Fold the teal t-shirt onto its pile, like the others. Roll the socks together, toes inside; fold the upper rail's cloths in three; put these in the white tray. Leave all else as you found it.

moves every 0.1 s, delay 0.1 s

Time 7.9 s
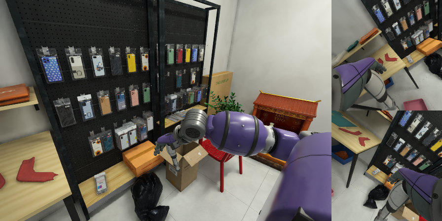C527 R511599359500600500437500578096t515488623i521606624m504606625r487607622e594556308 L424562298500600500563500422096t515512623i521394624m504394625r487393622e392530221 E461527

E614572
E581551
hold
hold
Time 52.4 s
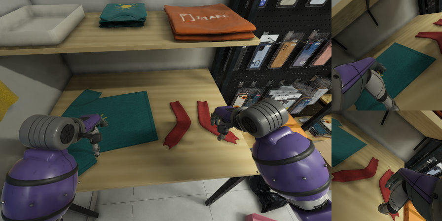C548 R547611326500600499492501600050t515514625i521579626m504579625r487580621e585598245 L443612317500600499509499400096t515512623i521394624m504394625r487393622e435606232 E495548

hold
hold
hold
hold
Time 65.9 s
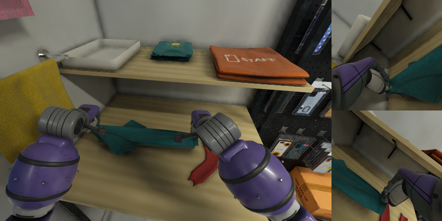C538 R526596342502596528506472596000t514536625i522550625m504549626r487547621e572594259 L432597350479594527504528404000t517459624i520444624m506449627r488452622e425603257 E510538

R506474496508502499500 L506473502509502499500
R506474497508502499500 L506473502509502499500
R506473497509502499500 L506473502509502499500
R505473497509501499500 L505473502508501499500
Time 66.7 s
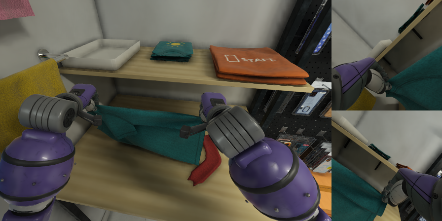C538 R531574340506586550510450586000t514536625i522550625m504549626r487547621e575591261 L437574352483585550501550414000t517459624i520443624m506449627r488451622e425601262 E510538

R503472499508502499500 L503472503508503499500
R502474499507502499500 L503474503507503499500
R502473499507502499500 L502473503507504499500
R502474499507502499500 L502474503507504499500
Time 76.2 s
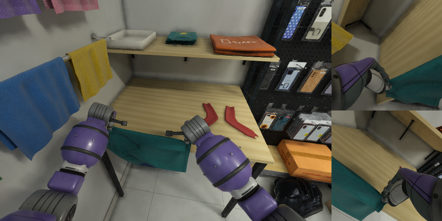C538 R524626360502600508517492598000t514536625i522550625m504549626r487547621e558592268 L432626379472596506507508401000t517459624i520444624m506449627r488451622e435595279 E510538

R504502524 L504501524
R503502519 L503502519
R502501513 L502501514
R501499507 L501500507
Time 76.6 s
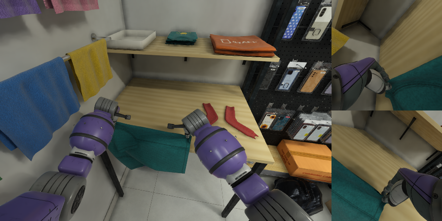C538 R525626367502600508517492598000t514536625i522549625m504549626r487547621e556588272 L433626386472596506507508401000t517459624i520444624m506449627r488451622e438590285 E510538

hold
hold
hold
hold
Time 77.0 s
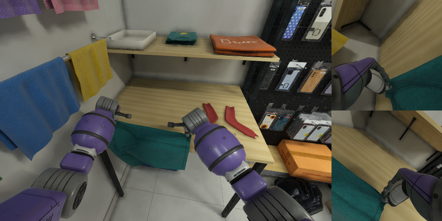C538 R525626369502600509517491598000t514536625i522549625m504549626r487547621e555587273 L433626388472596506507509401000t517459624i520444624m506449627r488451622e439589287 E510538

R500501500
R500501501 L499501501
hold
L499500501
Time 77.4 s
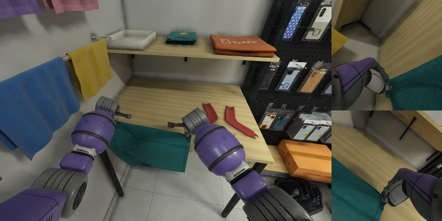C538 R525627369502600509517491598000t514536625i522549625m504549626r487547621e555587273 L433627388472596506507509401000t517459624i520444624m506449627r488451622e439589287 E510538

hold
hold
hold
hold
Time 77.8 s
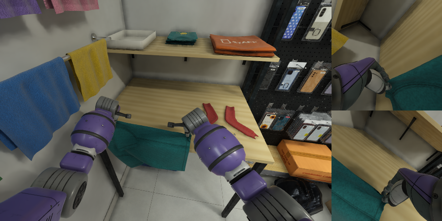C538 R525626369502600509517491598000t514536625i522549625m504549626r487547621e555587273 L433627388472596506507509401000t517459624i520444624m506449627r488451622e439589287 E510538

hold
hold
hold
hold
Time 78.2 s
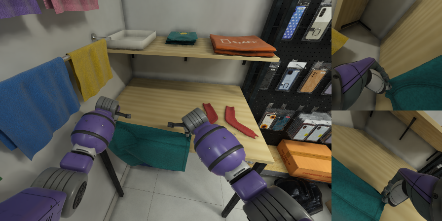C538 R525626369502600509517491598000t514536625i522549625m504549626r487547621e555587273 L433627388472596506507509401000t517459624i520444624m506449627r488451622e439589287 E510538

hold
hold
hold
hold
hold
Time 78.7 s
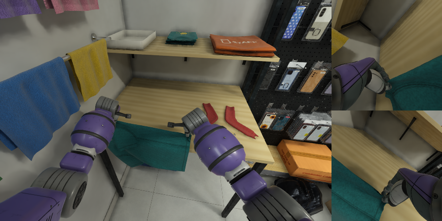C538 R525626369502600509517491598000t514536625i522549625m504549626r487547621e555587273 L433627388472596506507509401000t517459624i520444624m506449627r488451622e439589287 E510538

hold
hold
B502500500
B508500500
B519500500
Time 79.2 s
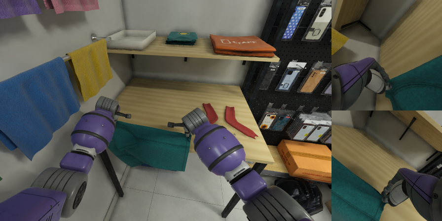C538 R525626369502600509517491598000t514536625i522549625m504549626r487547621e555587273 L433626388472596506507509401000t517459624i520444624m506449627r488452622e439589287 E510538

B532500500
B544500500
B554500500
B560501501
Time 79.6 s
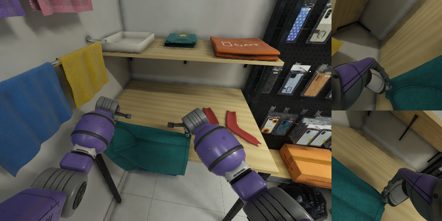C538 R525626369502600509517491598000t514536625i522549625m504549626r487547621e554587271 L433626388472596507507509401000t517459624i520444624m506449627r488452622e438589285 E510538

B564501501
B568500500
B567500500
B564500500
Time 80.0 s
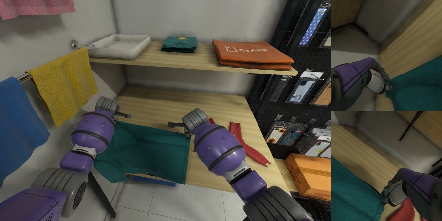C538 R526626369502600509517491598000t514536625i522549625m504549626r487547621e554587270 L433627388472596506507509401000t517459624i520444624m506449627r488451622e438589283 E510538

B558501501
B551500500
R500499499 B542500500
B531500500
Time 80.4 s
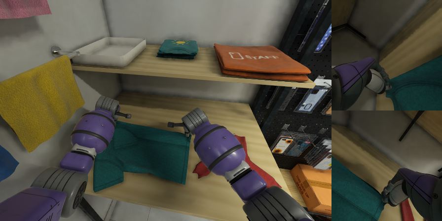C538 R525627368502600508517491598000t514536625i522549625m504549626r487547621e555587270 L433627388472596506507508401000t517459624i520444624m506449627r488451622e438589284 E510538

B519500500
hold
hold
hold
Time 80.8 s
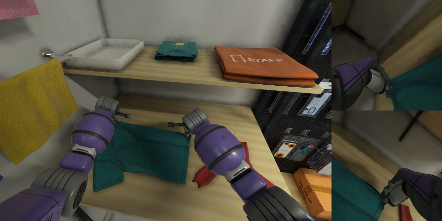C538 R525627369502600508517491598000t514536625i522549625m504549626r487547621e555587273 L433627388472596506507508401000t517459624i520444624m506449627r488451622e439589287 E510538

hold
hold
hold
hold
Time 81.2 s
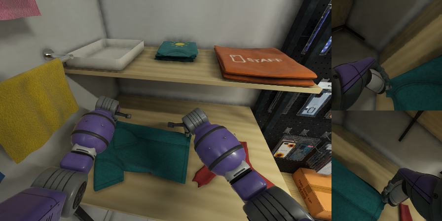C538 R525627369502600509517491598000t514536625i522549625m504549626r487547621e555587273 L433627388472596506507509401000t517459624i520444624m506449627r488451622e439589287 E510538

R500505502498500500500 L500505502498500500500
R501511505495500501500 L501511505496500499500
R501514506494500501500 L501514507494500499500
R501514505494500501500 L501514506494500499500
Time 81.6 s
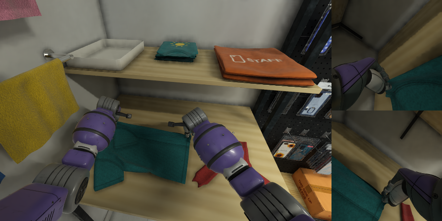C538 R526629370501600504517496598000t514536625i522549625m504549626r487547621e554585274 L433629389473596503507505400000t517459624i520444624m506449627r488451622e440587289 E510538

R500514505495500501500 L502513506495500499500
R500512504495500501500e494488510 L501512504495500499500
R501507503 L500507503497500499500
hold
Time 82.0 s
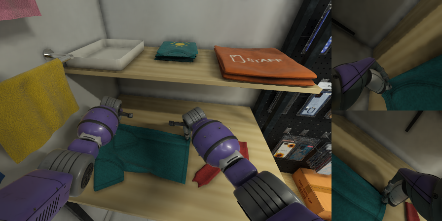C538 R526635371500600497517503598000t514536625i522549625m504549626r487547621e550581278 L434635391474596495507497400000t517459624i520444624m506449627r488451622e442581295 E510538

hold
hold
L500500500
R500501500
Rt504529487i497484492m500494495r500503501 Lt502474487i500511495m499511494r500498500
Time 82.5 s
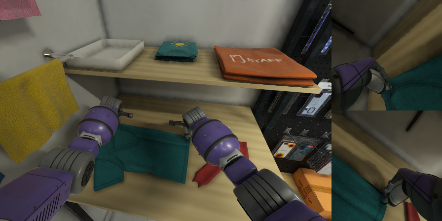C538 R526635372500600497517503598000t514536625i522549625m504549626r487547621e550580279 L434635391474597495507497400000t517459624i520444624m506449627r488451622e443580295 E510538

Rt502511495i499501499m499508499r499512501 Lt500493496i500498499m498497498r499489501
Rt501488500i500518501m500522500r498528502 Lt499516500i501484501m498480499r499477502
Rt500479500i500525500m500526501r499528501 Lt498525500i500480501m500478499r500476501
Rt500475501i498524499m501519500r501517499 Lt498528501i500482501m500483499r501485499
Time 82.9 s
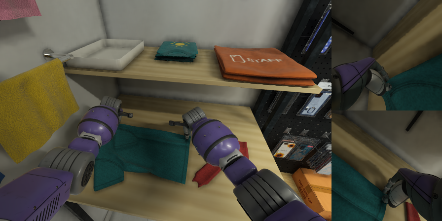C538 R526635372500600497517503598013t515534624i522559626m504563625r486566623e550580279 L434635391474597495507497400014t516465623i521434625m504438626r487435624e443580295 E510538

Rt500487500i499514499m500509500r502506498 L500500500t499514500i500492500m500489499r501493498
Rt500496500i499505500 Li500498500r500496499
Li500501500
Ri500499500 Lt500499500
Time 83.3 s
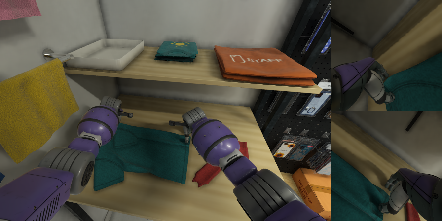C538 R526635372500600497517503598047t515516624i521578625m504577625r487577622e550580279 L434635391474597495507497400047t515485624i521422625m504423625r487424622e443580295 E510538

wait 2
R500499501501500500500 L500499501501500500500
R501499502502500500500 L501499503502500500500
R501499503503500500500 L501499504503500500500
R501499504503500500500 L501499504503500500500
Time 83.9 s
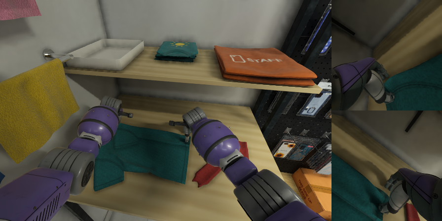C538 R526635372500600498517502598046t515516624i521577625m504577626r487578622e550580279 L434635392474597497507499400046t515484624i521423625m504422625r487423622e443580295 E510538

R501499505504500499500 L501499504504500500500
R501499505504500499500 L501499505504500500500
R501499505505500499500 L501499505505500501500
R501498506505500499500 L501499505505500501500
